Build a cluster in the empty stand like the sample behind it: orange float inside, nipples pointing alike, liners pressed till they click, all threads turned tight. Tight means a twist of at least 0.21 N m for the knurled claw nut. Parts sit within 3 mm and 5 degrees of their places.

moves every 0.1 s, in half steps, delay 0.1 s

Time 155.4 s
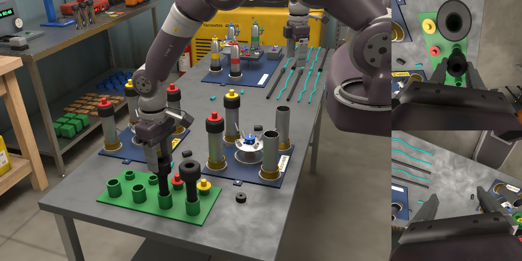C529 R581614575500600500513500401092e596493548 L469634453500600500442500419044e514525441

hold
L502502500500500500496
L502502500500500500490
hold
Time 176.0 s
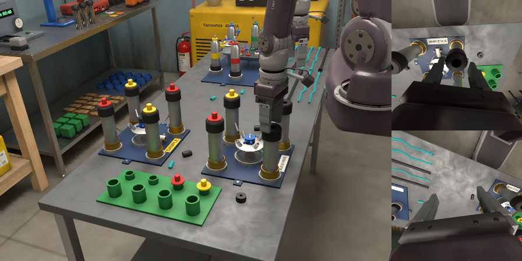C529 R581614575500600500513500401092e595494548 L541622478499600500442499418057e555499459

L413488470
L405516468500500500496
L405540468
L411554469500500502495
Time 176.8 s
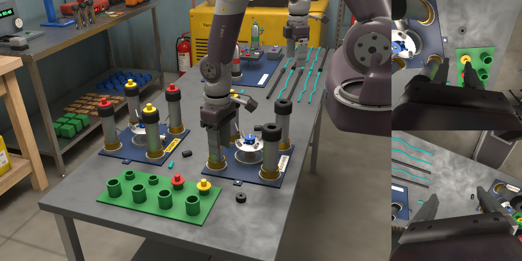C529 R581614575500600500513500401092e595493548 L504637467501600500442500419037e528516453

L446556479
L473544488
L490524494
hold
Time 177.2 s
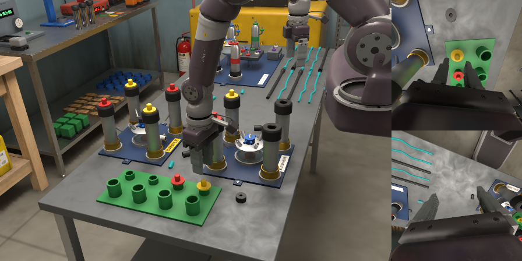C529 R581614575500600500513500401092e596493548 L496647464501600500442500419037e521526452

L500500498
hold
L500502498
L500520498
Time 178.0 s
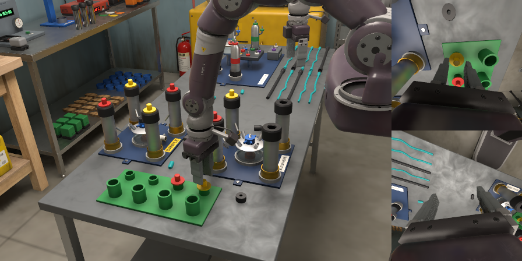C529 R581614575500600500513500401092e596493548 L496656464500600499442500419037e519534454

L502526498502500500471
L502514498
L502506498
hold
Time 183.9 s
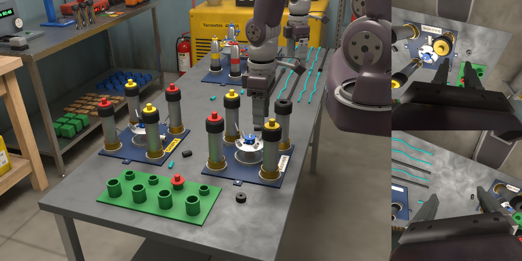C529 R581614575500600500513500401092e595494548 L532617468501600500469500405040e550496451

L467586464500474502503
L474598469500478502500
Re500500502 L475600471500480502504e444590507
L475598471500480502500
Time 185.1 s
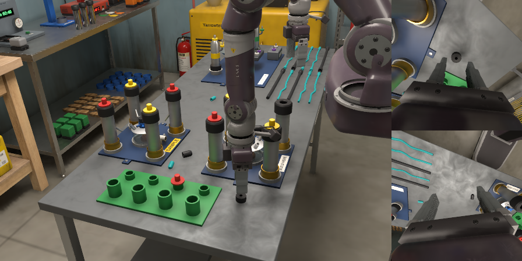C529 R581614575500600500513500401092e595493548 L521656457500600500499500400047e527529453

hold
L500500500
hold
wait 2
L502518500500498500500e487518507
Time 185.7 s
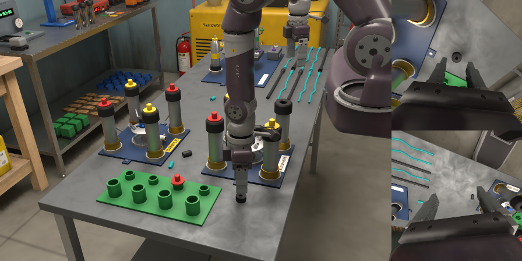C529 R581614575500600500513500401092e595493548 L521656457500600500499500400047e527529453

L502536500e480534513
L502540498e480540513
Re500500500 L500534498e489534505
L502528498
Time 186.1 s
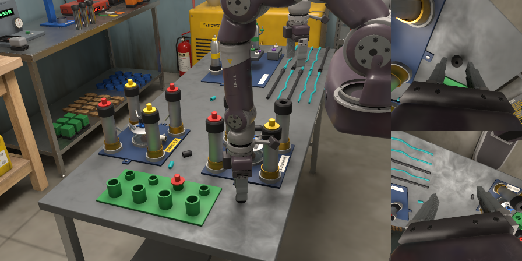C529 R581614575500600500513500401092e595493548 L520664457500600500500500400047e524537456

L503522497500500502475
L502514498
hold
L500506500
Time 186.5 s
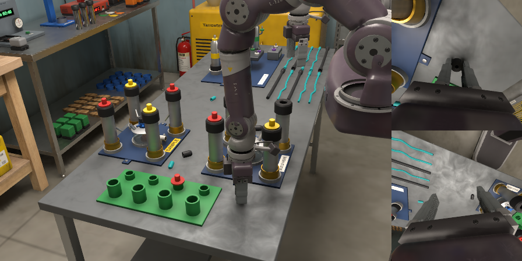C529 R581614575500600500513500401092e595493548 L521667457500600500500500400027e523540456

L500506500500500500494
hold
hold
L500482500
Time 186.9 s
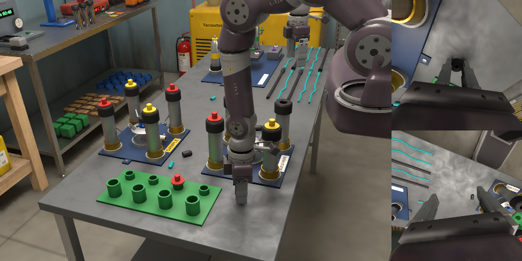C529 R581614575500600500513500401092e595493548 L521667457500600500500500400027e523540456

L500456500
Re500500498 L503426503500498500500e508428498
L504408509500494500500
L510408524500482498500
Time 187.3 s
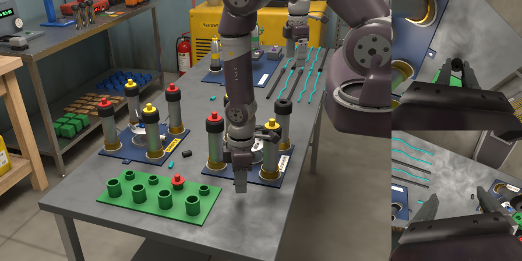C529 R581614575500600500513500401092e595493548 L521653458499600500502500400027e526526456

L514416542500470498500
L513430548500468498500
L511440547500470498500
L511442547502468500500
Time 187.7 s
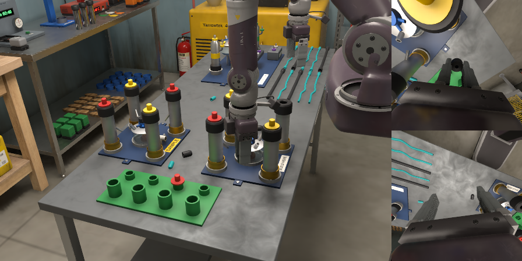C529 R581614576500600500513500401092e595494548 L523637467500600500523500403027e530511463

L513436550500466500500
L514432552500464498500
L514432554498464500500
L514448554500464500500
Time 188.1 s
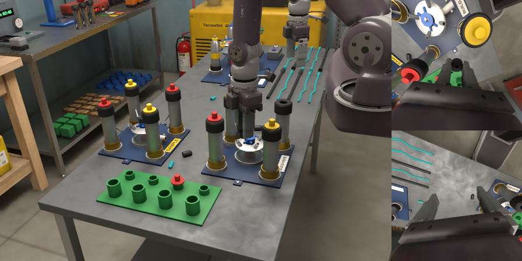C529 R581614575500600500513500401092e595493548 L526624479500600500548500412027e539499466

L516474552500464500500
L514498552502462500500
L514516552502462500500
L514524552502464500500
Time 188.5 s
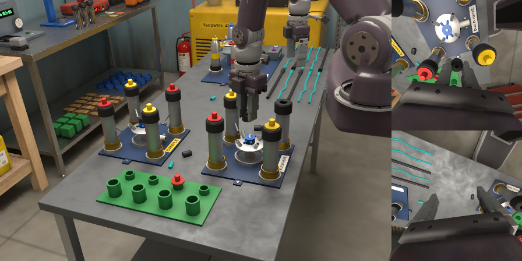C529 R581614575500600500513500401092e595494548 L529622491500600500570500429027e544500471

L514528552502466500500
L515530550502466500500
L515532548502464500500
L511532541502470500500
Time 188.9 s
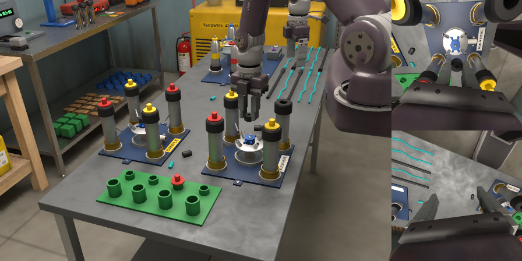C529 R581614575500600500513500401092e595493548 L532629502500600499586500450027e546508480

L508532525500482500500
L504524509500492502500
L502512502
L502500498502500500500
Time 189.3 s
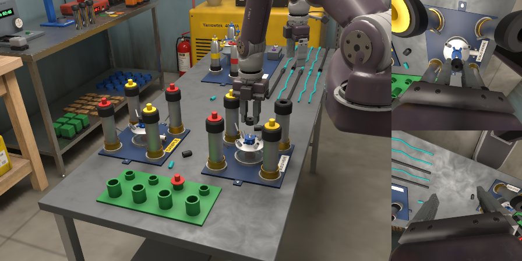C529 R581614576500600500513500401092e595493548 L532634506500600499591500458027e546513483

hold
hold
hold
L500508498
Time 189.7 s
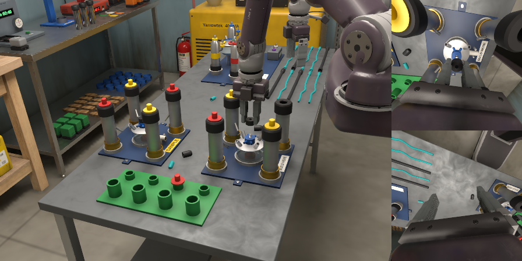C529 R581614575500600500513500401092e595493548 L532634506500600500590500457027e546512483

L499526496
L499536496
L499534496
L499528496
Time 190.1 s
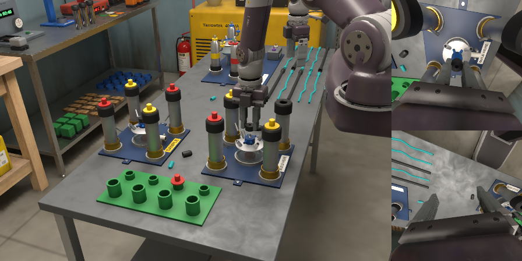C529 R581614575500600500513500401092e595493548 L532641506500600499590499457027e544518486

L502522498
L502514498
hold
hold
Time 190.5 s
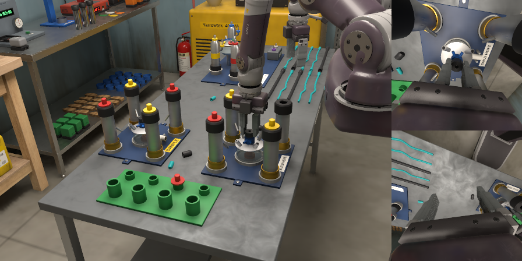C529 R581614575500600500513500401092e595493548 L532644506500600500590500457027e543521487

L502500498500542500500
L502500498500586500500
L502500498500602500500
L502500498500604500500
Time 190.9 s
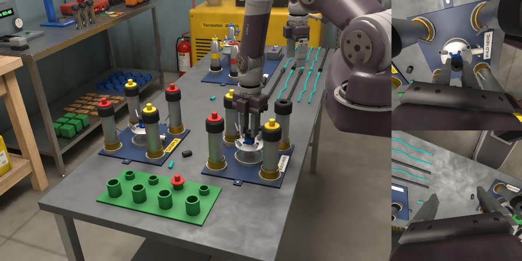C529 R581614575500600500513500401092e595493548 L532644506500600500559500419027e544521487

L502500498500602500500
L502500498500604500500
L502500498500604500500
L502500498500604500500
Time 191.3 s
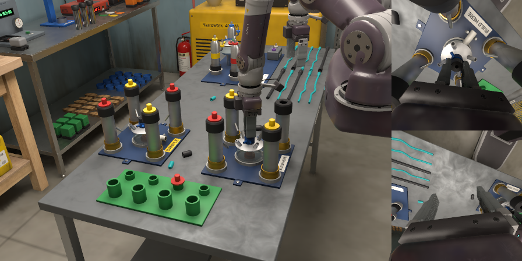C529 R581614575500600500513500401092e595493548 L532644506500600500486500401027e544521487

L502500498500602500500
L502500498500602500500
L502500498500602500500
L502500498500602500500
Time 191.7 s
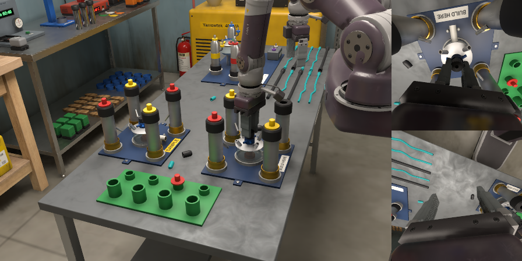C529 R581614575500600500513500401092e595493548 L532644506500600500422500438027e544521487

L502500498500604500500
L501500496500604500500
L501500496500602500500
L502500498500602500500
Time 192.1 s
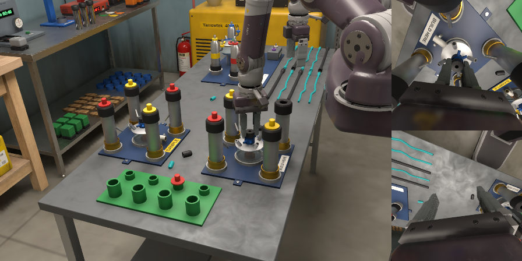C529 R581614575500600500513500401092e595493548 L532645506500600500400500509027e544521486

L500500498500602500500
L500500498500602500500
L500500498500602500500
L502500498500604502500
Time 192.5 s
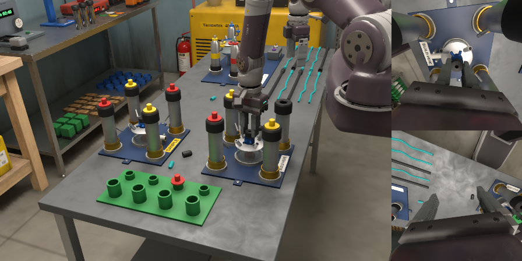C529 R581614575500600500513500401092e595493548 L532645506500600500435500576027e544521486

L502500498500602502500
L500500498500604500500
L500500498500602500500
L502500498500602500500
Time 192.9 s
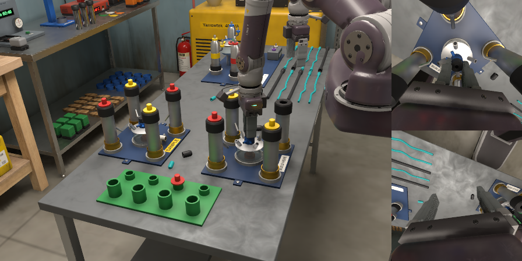C529 R581614575500600500513500401092e595493548 L532645506500600500505500600027e544521486

L502500498500604500500
L500500498500598500500
L500500498500566500500
L502500498500530502510
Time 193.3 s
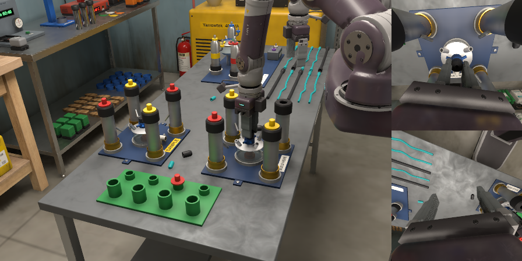C529 R581614575500600500513500401092e595493548 L532645506500600500565500576027e544522486

L502500498500510502508
L500498498500502500500
L500498498
hold
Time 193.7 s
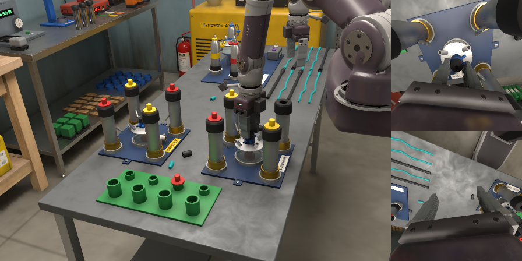C529 R581614576500600500513500401092e595493548 L532645506500600500569500573035e544522486

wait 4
L502498498
hold
hold
L501498496500456500500
L501498496500410500500
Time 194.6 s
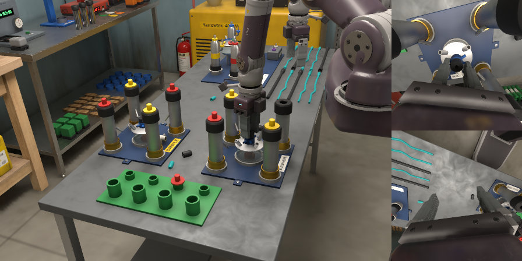C529 R581614575500600500513500401092e595493548 L532645506500600500559500580035e544522486

L502498498500392500500
L502498498500392500500
L502498498500392500500
L502498498500392500500
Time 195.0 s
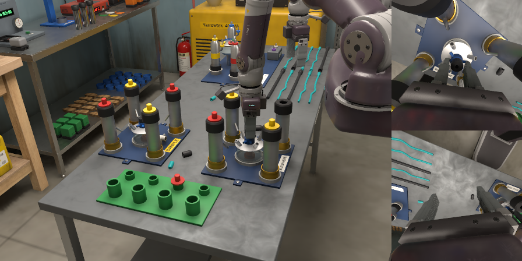C529 R581614575500600500513500401092e595493548 L532645506500600500483500598035e544522486

L502498498500390500500
L502498498500390500500
L500498498500390500500
L500498498500392502500
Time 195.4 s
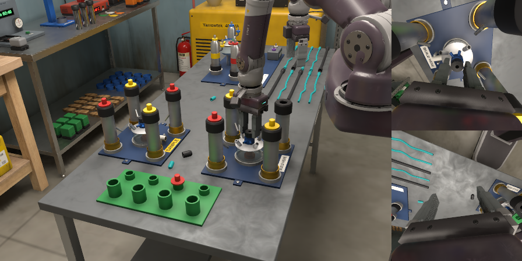C529 R581614575500600500513500401092e595493548 L532645506500600500416500555035e544522486

L502500498500392502500
L502500498500392500500
L502498498502392500500
L502498498502390500500
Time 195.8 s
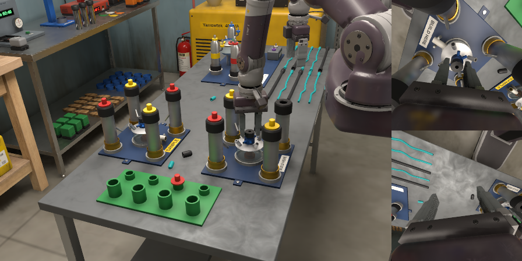C529 R581614575500600500513500401092e595493548 L532645506500600500403500477035e544522486

L502498498500390500500
L502498498500390500500
L502498498500392500500
L502498498502392500500
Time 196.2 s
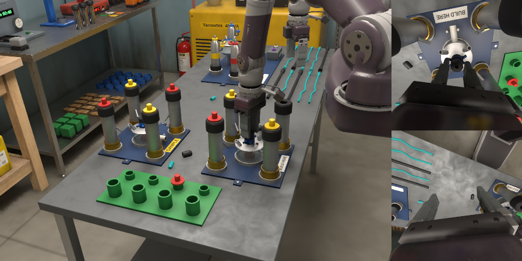C529 R581614575500600500513500401092e595493548 L532645506500600500450499414035e544522486

L501500496502390500500
L501500496500392500500
L500498498500392500500
L500498500500392500500
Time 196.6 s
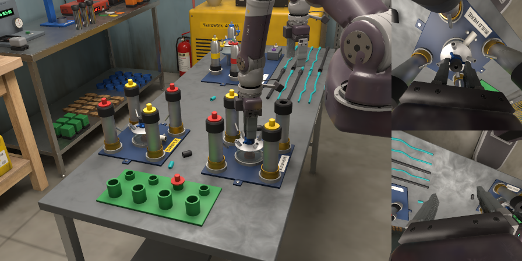C529 R581614575500600500513500401092e595493548 L532645505500600500528500404035e544522485

L500498500502392500500
L502498498502392500500
L501498496500390500500
L501498496500398500500
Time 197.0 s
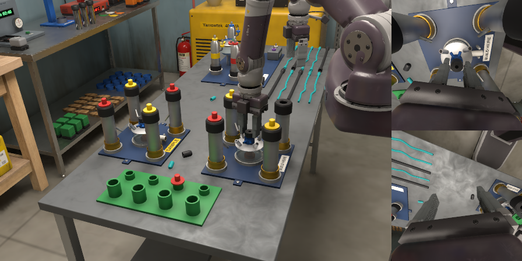C529 R581614575500600500513500401092e595493548 L532645506500600500589500455035e544522485

L502498498500432502500
L502498498500466500500
L502498498500488500500
hold
